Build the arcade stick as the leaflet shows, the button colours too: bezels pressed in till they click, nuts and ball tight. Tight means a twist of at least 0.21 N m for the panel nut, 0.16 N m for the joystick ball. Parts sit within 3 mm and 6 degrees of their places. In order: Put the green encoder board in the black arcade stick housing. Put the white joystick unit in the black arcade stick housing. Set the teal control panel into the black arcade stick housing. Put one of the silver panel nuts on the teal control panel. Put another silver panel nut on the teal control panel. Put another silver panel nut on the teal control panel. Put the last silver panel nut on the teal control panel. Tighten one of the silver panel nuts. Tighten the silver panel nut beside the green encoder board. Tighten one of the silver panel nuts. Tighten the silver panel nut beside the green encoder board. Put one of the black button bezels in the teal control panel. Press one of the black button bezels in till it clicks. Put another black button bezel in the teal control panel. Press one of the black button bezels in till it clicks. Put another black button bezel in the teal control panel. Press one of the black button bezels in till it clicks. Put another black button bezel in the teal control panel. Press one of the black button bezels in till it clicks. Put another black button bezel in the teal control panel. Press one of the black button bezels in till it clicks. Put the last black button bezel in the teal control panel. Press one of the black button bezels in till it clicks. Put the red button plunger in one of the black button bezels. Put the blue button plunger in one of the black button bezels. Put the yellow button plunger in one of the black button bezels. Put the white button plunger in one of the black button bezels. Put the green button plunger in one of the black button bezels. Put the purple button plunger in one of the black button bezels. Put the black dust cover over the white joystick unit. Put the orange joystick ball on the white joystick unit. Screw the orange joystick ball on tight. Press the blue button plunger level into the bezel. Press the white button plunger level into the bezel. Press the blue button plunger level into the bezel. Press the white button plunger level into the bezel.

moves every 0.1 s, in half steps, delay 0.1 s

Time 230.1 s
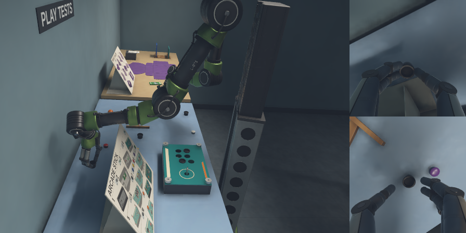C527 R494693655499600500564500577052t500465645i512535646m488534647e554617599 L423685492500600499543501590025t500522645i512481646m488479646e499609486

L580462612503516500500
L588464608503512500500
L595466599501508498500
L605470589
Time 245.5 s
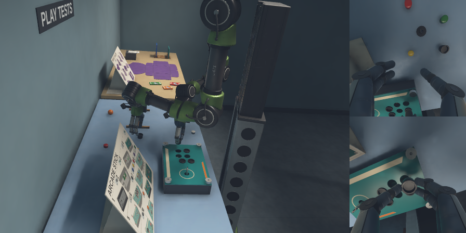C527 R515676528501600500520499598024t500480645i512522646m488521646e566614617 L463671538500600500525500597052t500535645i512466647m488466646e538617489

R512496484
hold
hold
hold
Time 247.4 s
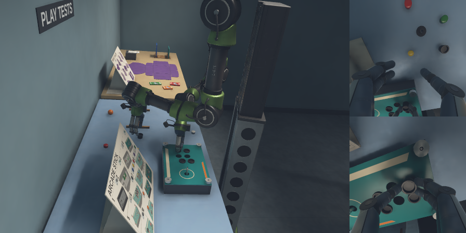C527 R515686526501600500517500599024t500480645i512521646m488521646e565615614 L463671538500600500525500597052t500535645i512466647m488466646e538617489

R500510500t500503499i500497499m500497499
R501510498t500499500i500501500m500501500
Rt500498500i500502500m500502500
Rt500497500i500503500m500503500
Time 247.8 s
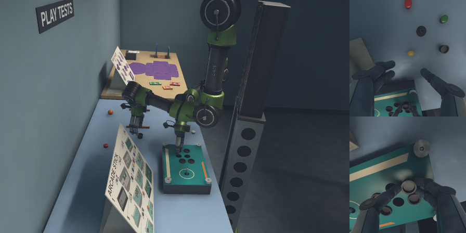C527 R515687526501600500517500599026t500479645i512522646m488522646e565615614 L463671538500600500525500597052t500535645i512466647m488466646e538617489

Rt500497500i500503500m500503500
Ri500503500m500503500
Rt500497500i500501500m500502500
R501494498i500501500
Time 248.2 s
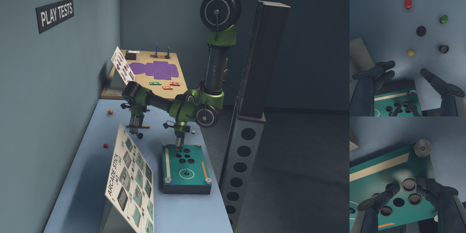C527 R515687526501600500517500599033t500475645i512526646m488525646e565615614 L463671538500600500525500597052t500535645i512466647m488466646e538617489

R501486496t500498500
R500482484
R498486468t500499500
R497494462
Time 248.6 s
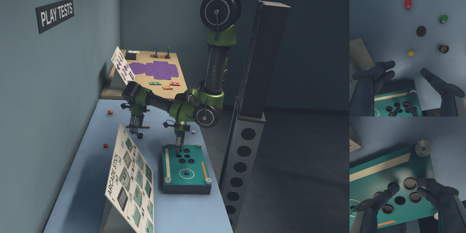C527 R515686525501600500516500599036t500473645i512526646m488526646e564615614 L463671538500600500525500597052t500535645i512466647m488466646e538617489

R498504470
R498510483
R501514493m500501500
R501510498
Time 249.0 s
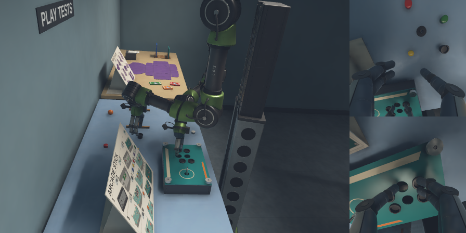C527 R514686520501600500516500599037t500473645i512526646m488526646e561616610 L463671538500600500525500597052t500535645i512466647m488466646e538617489

hold
hold
hold
R503492500t500495500i500505501m500505501 L502510520500502500500
R503478505t500492500i500509501m500510501 L502524542500504500500
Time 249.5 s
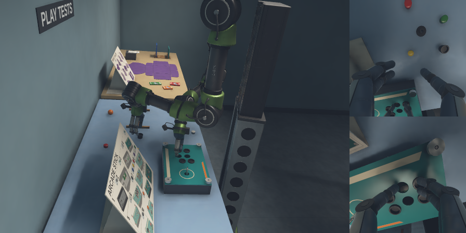C527 R514687520501600500517500599037t500473645i512527646m488526646e561616610 L463671538500600500525500597052t500535645i512466647m488466646e538617489

R508472532499504502500i500510500m500509500 L501542572500506500500
R510470564499510502500i500505500m500505500 L501556595
R518476599500516500500i500501500m500501500 L501564611500506500500
R521474619500518500500m500499500 L502568617500506500500
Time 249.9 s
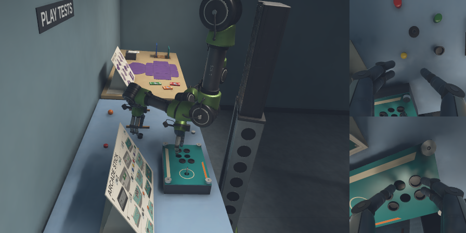C527 R515683526500600500519500598053t500465645i512535647m488535647e566614617 L463678549500600500528500596052t500535645i512466647m488466646e532617492

R523474628500518500500 L503566615502506501500
R522474630502518501500 L502562609502506501500
R522474630502518501500 L503552589502506501500
R522474630503518500500 L503540567502506501500
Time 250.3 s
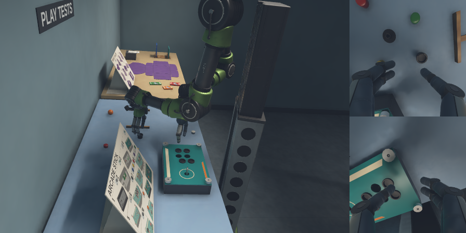C527 R518679547501600499529501596052t500465645i512534647m488534647e582608628 L463689568500600499532501595052t500535645i512466647m488466646e522615500

R522474630503518500500 L503522538
R521474627503518500500 L502510517
R520476616502516501500
R519478605502516501500
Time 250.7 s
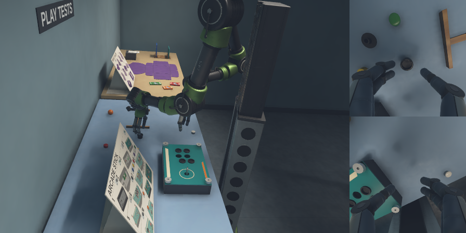C527 R521674568501600500539500592052t500465645i512534647m488534647e605599622 L463693575500600499534501594052t500535645i512466647m488466646e520614504

R516482589502514501500
R513484574502516501500
R509490553500514500500
R503494531
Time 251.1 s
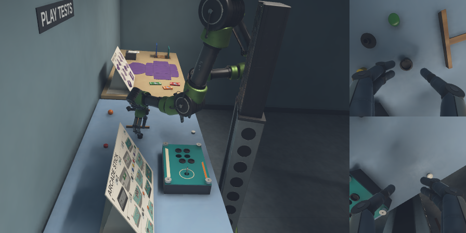C527 R523672582500600500546500589052t500465645i512534647m488534647e615595601 L463693575500600500534500594052t500535645i512466647m488466646e520614504

hold
hold
hold
hold
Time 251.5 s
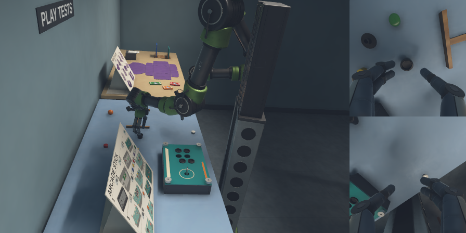C527 R524671586500600499549500587052t500465645i512534647m488534647e615594591 L463693575500600500534500594052t500535645i512466647m488466646e520614504

L501514498t500497500i500503500m500503500
L501530498t500495500i500505500m500505500
L501538498
L501536498t500496500i500505500m500505500
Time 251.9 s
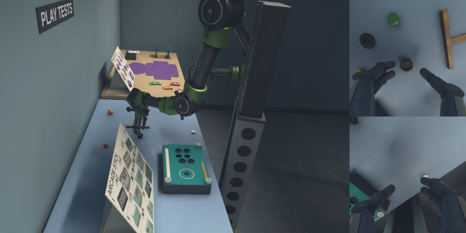C527 R524671586500600500549500587052t500465645i512534647m488534647e615594591 L463696575500600500534500594046t500532645i512469647m488469647e519614504

L500524500t500496500i500505500m500505500
Lt500496500i500505500m500505500
Lt500496500i500505500m500505500
Lt500496500i500505500m500505500
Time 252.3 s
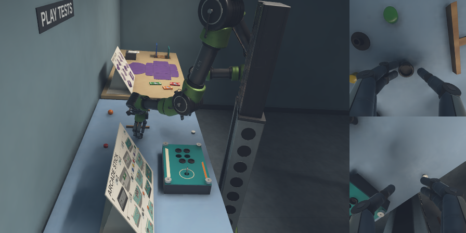C527 R524671586500600500549500587052t500465645i512534647m488534647e615594591 L463700575500600500534500594036t500527645i512474647m488474646e518614505

Lt500496500i500505500m500505500
Lt500496500i500505500m500505500
Lt500496500i500505500m500505500
Lt500501500i500505500m500502500
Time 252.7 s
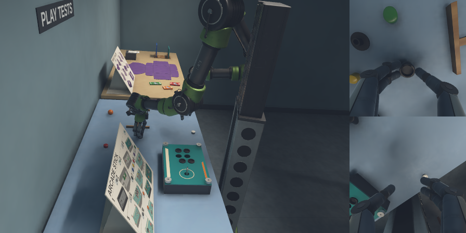C527 R524671586500600500549500587052t500465645i512534647m488534647e615594591 L463700575500600500534500594028t500524645i512479647m488479647e518614505

Lt500496499i500503499m500503499
Lt500491497i500506498m500506498
Lt500486495i500508497m500509497
hold
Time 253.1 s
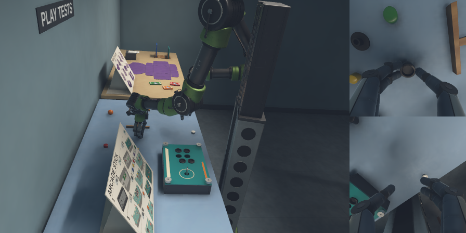C527 R524671586500600500549500587052t500465645i512534647m488534647e615594591 L463700575500600500534500594025t500523645i512481647m488480646e518614505

L501498498t500488496i500510497m500510497
hold
Lt500489497
hold
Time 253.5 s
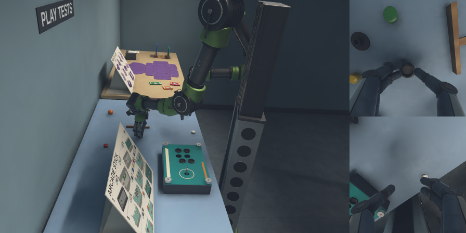C527 R524671586500600500549500587052t500465645i512534647m488534647e615594591 L463700575500600500534500594024t500521644i512480647m488480646e518614505

L501496498
L501484498
L502468497
L514448486
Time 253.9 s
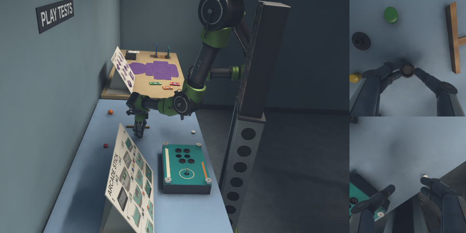C527 R524671586500600500549500587052t500465645i512534647m488534647e615594591 L463698575500600500534500594024t500522644i512481647m488480646e519614504

L529434470
L548426449
L564424433
L574428421
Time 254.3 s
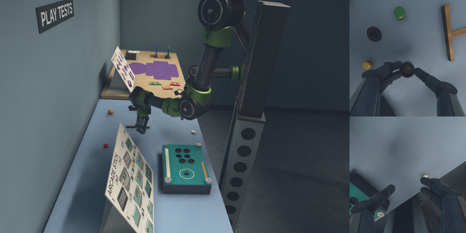C527 R524671586500600500549500587052t500465645i512534647m488534647e615594591 L469687568500600500534500594024t500522644i512481647m488480646e528616496

L580436416
L584446411
L587456411
L589466407
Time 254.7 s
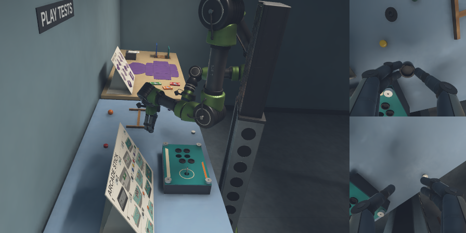C527 R524671586500600500549500587052t500465645i512534647m488534647e615594591 L482677554499600500533500594024t500522644i512481647m488480646e543616484

L590474406
L592480404
L592486404
L590492403
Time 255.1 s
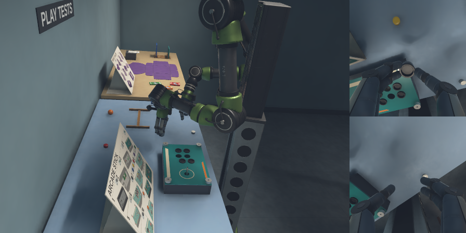C527 R524671586500600500549500587052t500465645i512534647m488534647e615594591 L495673541500600500533500594024t500522644i512481647m488480646e556613475

L589500405
L584504411
L576508420
L561510436
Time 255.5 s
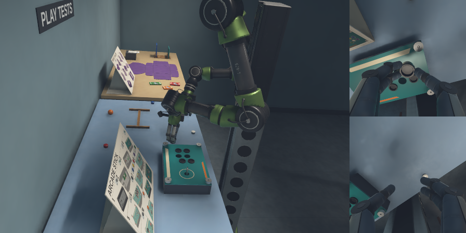C527 R524671586500600500549500587052t500465645i512534647m488534647e615594591 L510673524500600500534500594024t500522644i512481647m488480646e579603466

L547512451498498499500
L532510467
L520508478
L510504487
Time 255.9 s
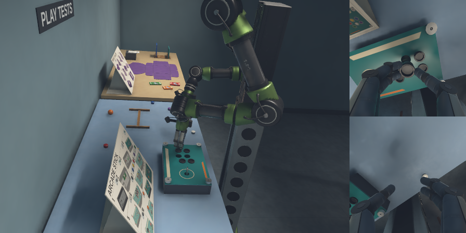C527 R524671586500600500549500587052t500465645i512534647m488534647e615594591 L517675517500600500533500594024t500522644i512481647m488480646e588598467

hold
hold
L500500500
hold
hold
